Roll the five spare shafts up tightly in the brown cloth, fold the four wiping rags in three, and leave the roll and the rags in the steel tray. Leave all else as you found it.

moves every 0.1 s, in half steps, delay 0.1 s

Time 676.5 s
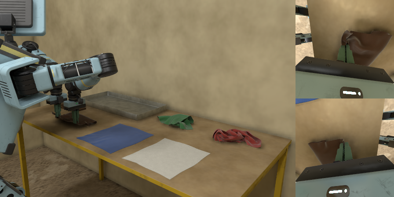C515 R400633618500600500434500424003e451546569 L367633644500600500565500576002e317541690

R500520500 L500522500
R500516500 L498516500
R500510500 L498510500
R500504500
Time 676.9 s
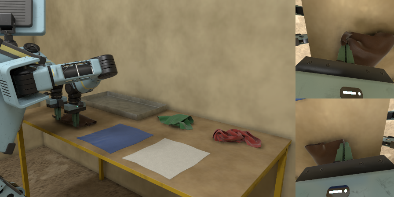C515 R400638618500600500434500424003e451548571 L367638644500600500565500576002e318544690

L500502500
hold
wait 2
R500500500500500500504 L500502500500500500510
L500502500500500500505
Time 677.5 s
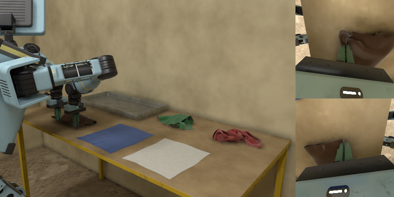C515 R400638618500600500435500424003e451548571 L367638644500600500565500576002e319545690

R500500500500500500510 L500500500500500500512
hold
hold
hold
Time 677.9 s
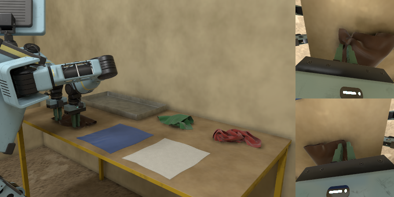C515 R400638618500600500435500424014e451548571 L367638644500600500565500576014e319545690

R500500500500500500511 L500500500500500500511
hold
hold
hold
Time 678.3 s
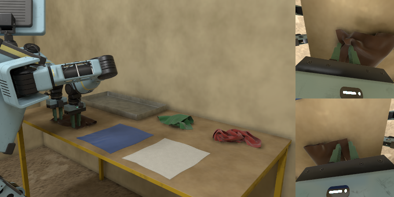C515 R400638618500600500435500424025e451548571 L367638644500600500565500576025e319545690

R500500500500500500511 L500500500500500500511
hold
hold
hold
R500498500500500500509 L500498500500500500509
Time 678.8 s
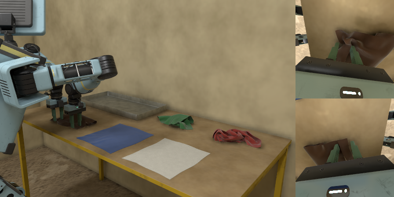C515 R400638618500600500435500424036e451548571 L367638644500600500565500576036e319545690

R500494500 L500494500
R500484502500500500505 L500484500500500500505
R498474502 L502474500
R498466502500500500504 L502466500500500500504
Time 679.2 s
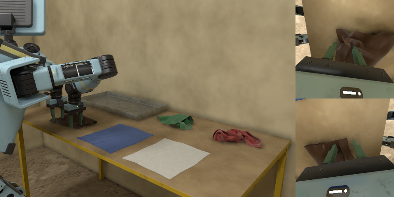C515 R400637618500600500434500424050e451547570 L367637644500600500565500576050e318544690

R500462502 L502462500
R501464508500500500505 L506464503500500500505
R504470517 L511470510
R510480528500500500507 L521480519500500500507e498488498
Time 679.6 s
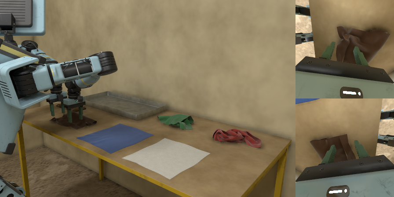C515 R400629619500600500435500424059e451543569 L368629644500600500565500576059e316540690

R516490543 L534488531e505496497
R519496551500500500507 L543496539500500500507e506506499
R522500556e486504528 L545500541e512510500
R524500556500500500507e486506526 L547500541500500500507e514510498
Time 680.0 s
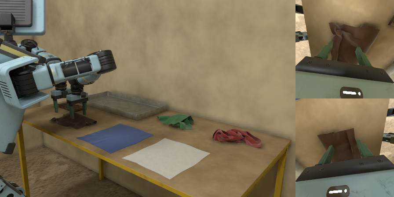C515 R403626627500600500435500424073e449543572 L374626650500600500565500576073e317539690

R522500556e484506528 L547500541e517510496
R519504549500500500504 L541504536500500500504e513510496
R517508539 L532508531
R510510526 L519512519
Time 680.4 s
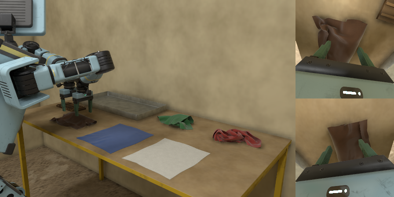C515 R407626639500600500435500424084e446544577 L384626659500600500565500576084e320541689

R504510513 L509510507
R500510502 L502508502
R500504500
hold
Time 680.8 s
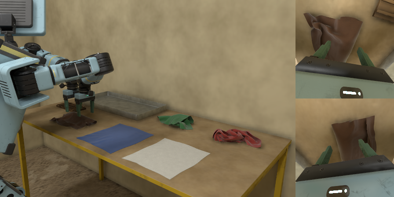C515 R409629643500600500435500424084e445546580 L386628661500600500565500576084e321543688

L500500500
hold
R500504500 L500502500
R500508500 L500508500
R500514498 L502514500500500500503
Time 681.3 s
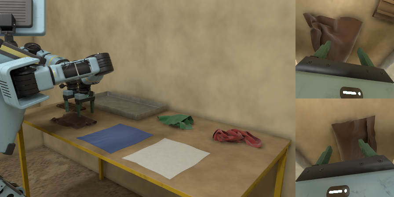C515 R409629643500600500434500424084e445546580 L386629662500600500565500576084e321543688

R500520500 L502522500
R500524500 L500524500
R500524500 L500524500
R500522500 L502520502
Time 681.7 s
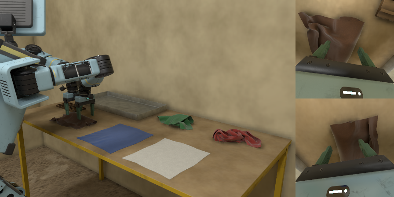C515 R409633643500600500434500424084e445549580 L387633662500600500565500576087e322546688

R500518500 L500518500
R500514500 L500516500
R500514500 L500514500
R500514500 L500512500
